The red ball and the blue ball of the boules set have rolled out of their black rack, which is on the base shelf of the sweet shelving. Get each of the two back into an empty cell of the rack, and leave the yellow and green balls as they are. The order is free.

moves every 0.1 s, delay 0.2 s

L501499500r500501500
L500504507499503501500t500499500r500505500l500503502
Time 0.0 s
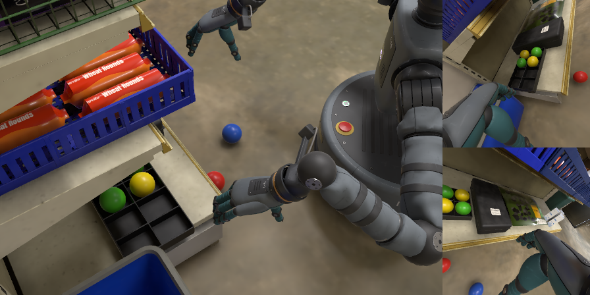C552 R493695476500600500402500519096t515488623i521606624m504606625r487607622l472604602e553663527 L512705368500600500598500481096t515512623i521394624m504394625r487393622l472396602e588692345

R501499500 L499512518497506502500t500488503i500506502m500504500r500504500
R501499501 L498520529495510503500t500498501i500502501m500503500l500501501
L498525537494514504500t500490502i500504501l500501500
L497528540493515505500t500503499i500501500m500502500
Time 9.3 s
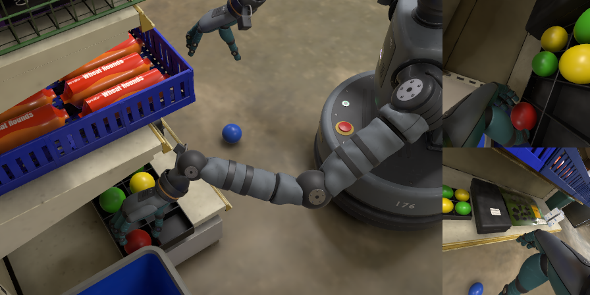C552 R493695476500600500402500519096t515488623i521606624m504606625r487607622l472604602e553662527 L452735373489593465599514507060t516489625i522414625m504414626r487420622l472418609e546706381

L531496540504503497500i500490500m500490500r500489500l500491496
L532501543504504497500t500505499i500498500m500497499r500493500l500492496
L531503544504503497500
L529505544504503497500e507512510
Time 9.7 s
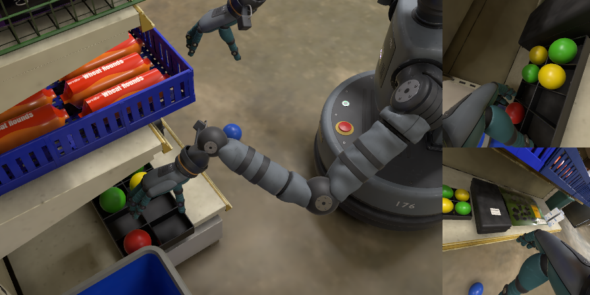C552 R493695476500600500402500519096t515488623i521606624m504606625r487607622l472604602e553662526 L463731388489595469599512504095t515507625i521397625m504398626r487401622l473403606e551711381

L527507546505503498500i500497499e506511512
L526509546505503498500l499497499
L526510546504504497500
L524510546504504497500
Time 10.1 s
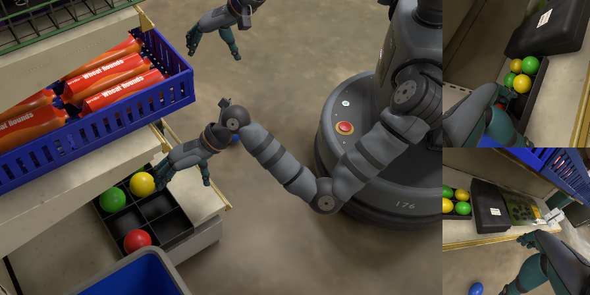C552 R493695476500600500402500519096t515488623i521606624m504606625r487607622l472604602e553662526 L476733408491597476600509499093t515508624i521403627m504398625r487398622l473401605e554717385

L523511546504503497500
L521512547504503498500
L520513547504504498500
L519514547504504498500
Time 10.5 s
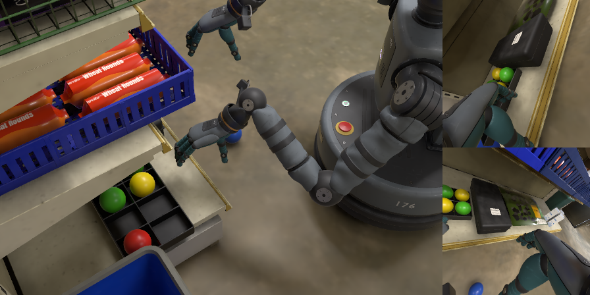C552 R493695476500600500402500519096t515488623i521606624m504606625r487607622l472604602e553662526 L487738428493598482600506494093t515508624i521402627m504398625r487398622l472399604e557722394

L517515547505503498500e498501516
L516516547505503498500e491495508
L515518546504504498500e489493509
L515519546504504498500e496497517
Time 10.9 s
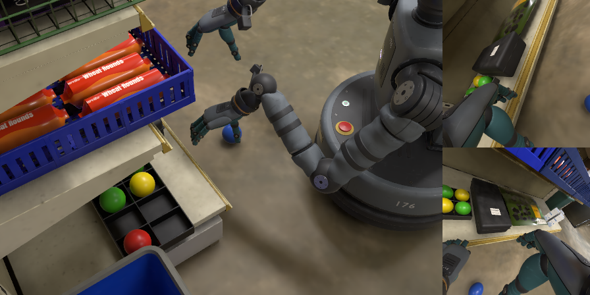C552 R493695476500600500402500519096t515488623i521606624m504606625r487607622l472604602e553662526 L495744450495599489599504489093t515508624i521402627m504398625r487398622l472399604e558725404

L513520544505503498500e503501524
L511521540504503498500e506503524
L509521534504503499500
L507519525503502499500
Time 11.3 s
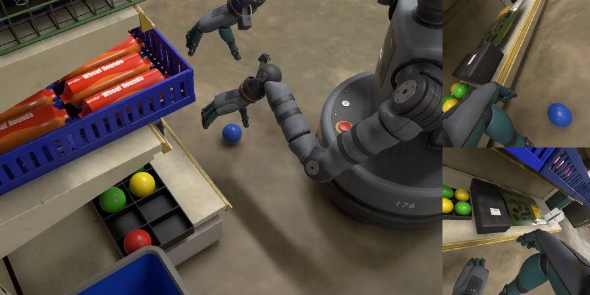C552 R493695476500600500402500519096t515488623i521606624m504606625r487607622l472604602e553662526 L501753470498600495599501484093t515508624i521402627m504398625r487398622l472399604e556723411

L505516516502501499500
L503510508502501500500
hold
hold
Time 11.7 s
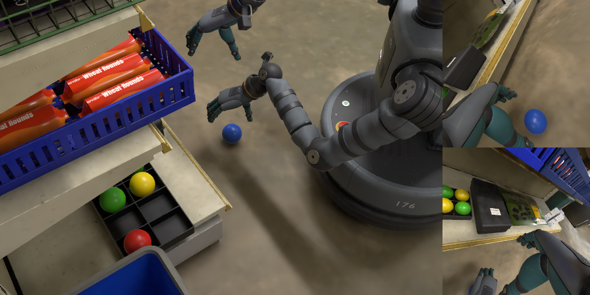C552 R493695476500600500402500519096t515488623i521606624m504606625r487607622l472604602e553662526 L505762482500600499598500481093t515508624i521402627m504398625r487398622l472399604e559724419

hold
L500515499t500495501m500504501r500502500
L501530499t500490501i500502499m500509501r500507500l500504502
L502533499t500487500i500506499m500512500r500511500l500507503
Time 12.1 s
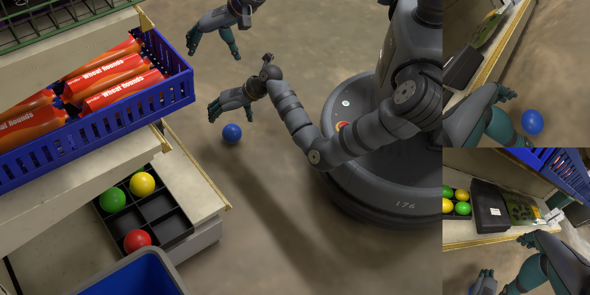C552 R493695476500600500402500519096t515488623i521606624m504606625r487607622l472604602e553662526 L505763483500600500598500481093t515508624i521402627m504398625r487398622l472399604e559725418

L501527500t499490500m500511500r500511500l500507503
L500520500t499490500i500503498m500512500r500511500l500506503
L501513500t500489500i500506499m500512500r500511500l500509502
Lt500490500i500510500m500505500r500511500l500510502
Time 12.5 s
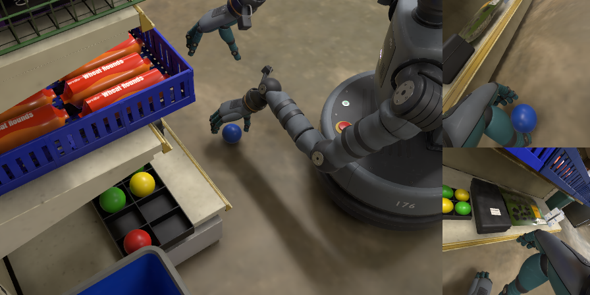C552 R493695476500600500402500519096t515488623i521606624m504606625r487607622l472604602e553662526 L505776483500600500598500481070t515495625i521409626m504411625r487409622l472405607e562727419

L500501499t500503500i500511500m500500499r500505500
Lt500498500i500500499m500502499l500505500
Lt501486499i500502500m500506499
Lt502473496i500507500m500508499
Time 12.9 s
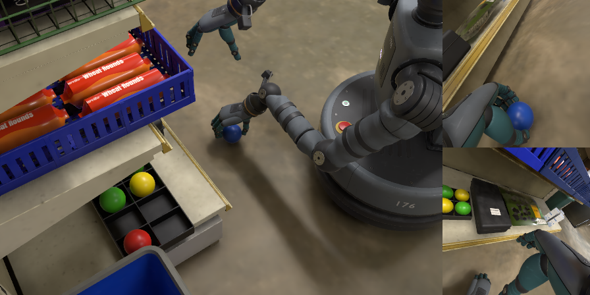C552 R493695476500600500402500519096t515488623i521606624m504606625r487607622l472604602e553662526 L505779483500600500598500481058t515490625i521417626m504417626r487421622l472416609e563727419

Lt502471495i500512500m500509499
L500499499t501471494i499515498m501513498
L499491498499501500500i499516498m501515498r500503500l500503500
L498481495499502500500
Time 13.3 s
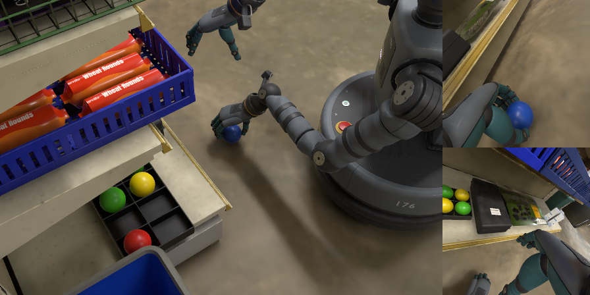C552 R493695476500600500402500519096t515488623i521606624m504606625r487607622l472604602e553663526 L505779483500600500598500481055t516487625i521417626m503417625r487421622l473419609e563727419

L496470489499503501500e491497485
L495465480499504501500e489496478
L493462472498505501500e489494473
L490460466498506501500
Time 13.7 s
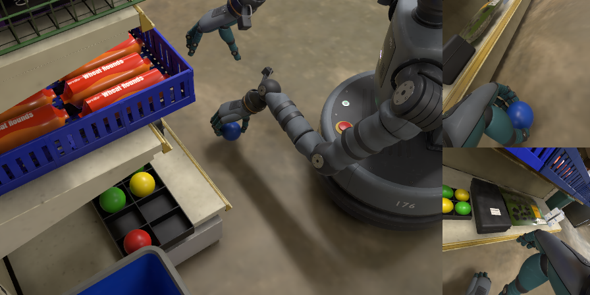C552 R493695476500600500402500519096t515488623i521606624m504606625r487607622l472604602e553663526 L504772480500600499598500478055t516487625i521417626m504417626r487424622l473422609e561726415

L489461462498506501500
L488464459498505500500
L487466458498505500500
L486468457498506501500
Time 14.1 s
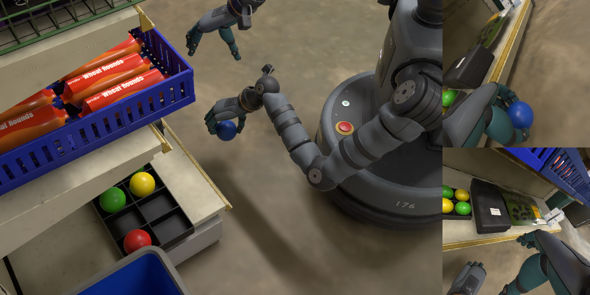C552 R493695476500600500402500519096t515488623i521606624m504606625r487607622l472604602e553662526 L500755465498600496595501470055t516487625i521417626m504417626r487424622l473422609e556723402

L486470456498506501500
L485472455498505501500
L484474454497505501500
L483476454497505501500t499472494m501514497
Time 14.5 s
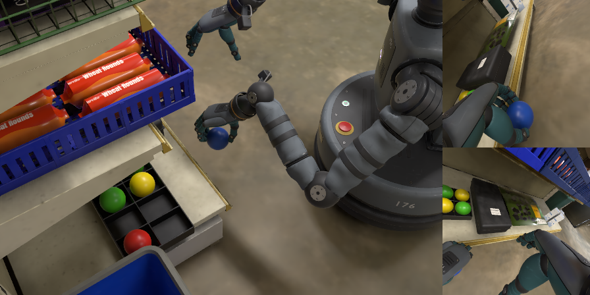C552 R493695476500600500402500519096t515488623i521606624m504606625r487607622l472604602e553662526 L495741446496600494593501462055t516487625i521417626m504417626r487424622l473422609e553717388

L482479453498505501500
L481482451498505501500
L480486451498505501500
L480489451498505501500
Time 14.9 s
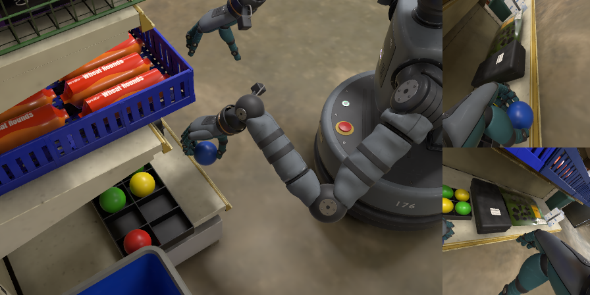C552 R493695476500600500402500519096t515488623i521606624m504606625r487607622l472604602e553662526 L487731425494599491589501455055t515487625i521417626m504417626r487424622l473422609e553709374

L479493451498505501500
L479497451498505501500
L480502455497505501500
L482504461498505502500
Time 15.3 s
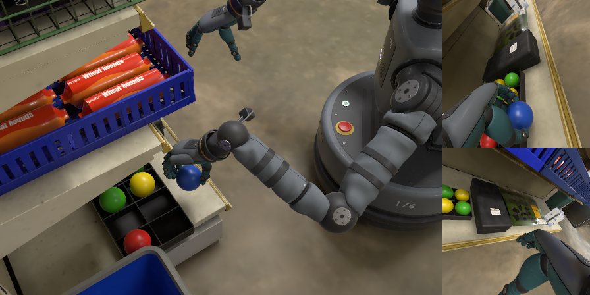C552 R493695476500600500402500519096t515488623i521606624m504606625r487607622l472604602e553662526 L478726403492599489585501448055t514487625i521417626m504417626r487424622l473422609e555702365

L486506470498504501500
L490505478498502501500
L495503488t502472494
hold
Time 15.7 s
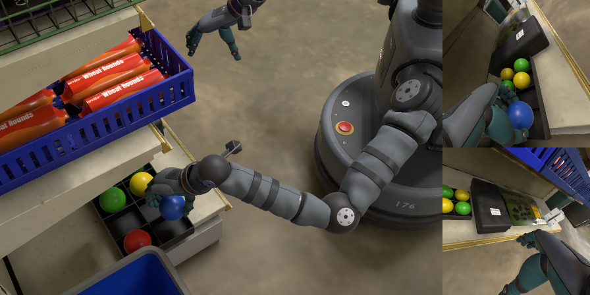C552 R493695476500600500402500519096t515488623i521606624m504606625r487607622l472604602e553662527 L470729386491599487581500442055t514487625i521417626m504417626r487424622l473422609e554698364

L500498500
hold
L501501501
L501510501
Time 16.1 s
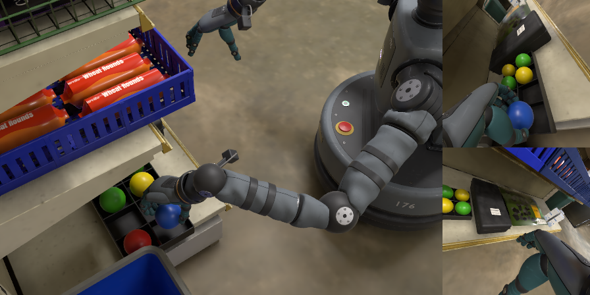C552 R493695476500600500402500519096t515488623i521606624m504606625r487607622l472604602e553662527 L468729383490598486581500441055t515487624i521417626m504417626r487424622l473422609e554698364

L501519501
L501521501
L500518500
L500512500
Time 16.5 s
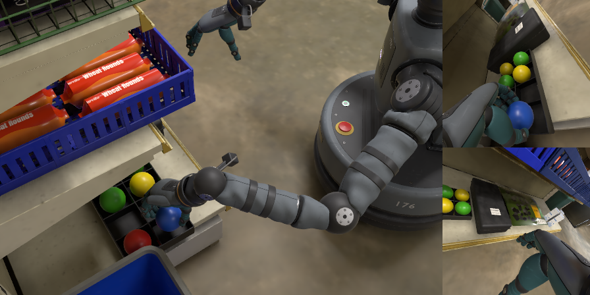C552 R493695476500600500402500519096t515488623i521606624m504606625r487607622l472604602e553662527 L468734383490598486581500441055t515487624i521417626m504417626r487424622l473422609e555699364

L501507500
hold
L501501500
hold
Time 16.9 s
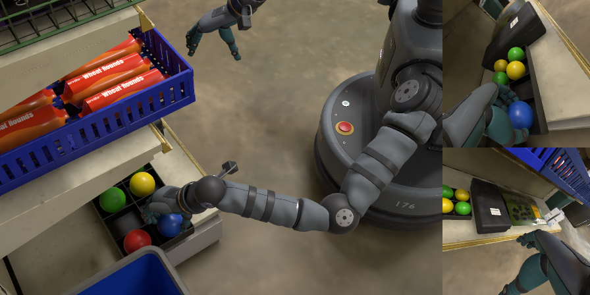C552 R493695476500600500402500519096t515488623i521606624m504606625r487607622l472604602e553662527 L468740383490598486581500441055t515487624i521417626m504417626r487424622l473422609e555702365

hold
Lt501485499i500508500m500507499
L501500500t500499500i500500501m500501500
L501498500t500501500i500499500m500499500r500499500l500499500
L501495500t500501500i500499500m500498500r500498500l500498500
L501487501t500501500i500498500m500498500r500497500l500497500
L502478502t500502500i500497500m500497500r500496500l500496500
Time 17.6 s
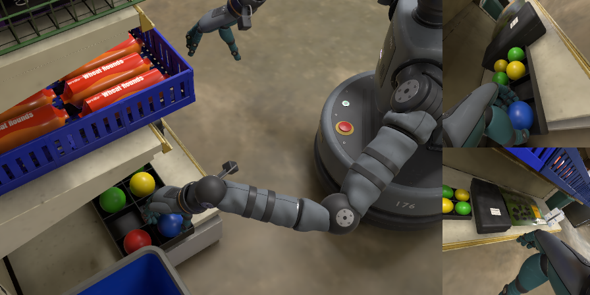C552 R493695476500600500402500519096t515488623i521606624m504606625r487607622l472604602e553662526 L468740383490598486581500441058t515489625i521416626m504416626r487424622l473422609e555702365

L507470504t500509500i500492500m500493500r500488500l500491500
L513464508t500513499i500488499m500489499r500483500l500488498
L523465515t500516500i500485499m500485499r500483499l500487496
L530471520m500490499r500487499l500490496
